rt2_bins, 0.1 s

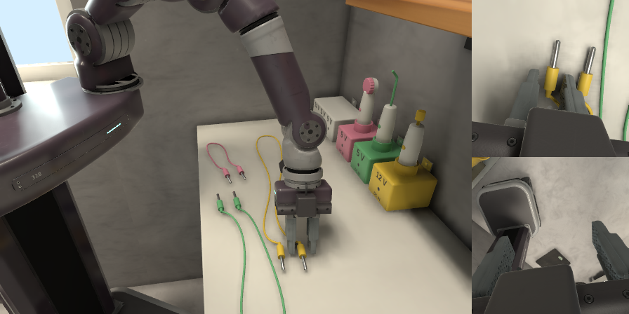R 262 -358 261, 0 0 -100, 0 -100 0, 94. L 518 94 15, 11 -26 -96, -92 -38 0, 28. Base. Camera 584 -338 477, -35 78 -52, 92 38 -4

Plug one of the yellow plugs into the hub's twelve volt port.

0 128 128 128 128 128 128 0 128 128 128 128 127 128 180 128 128 128
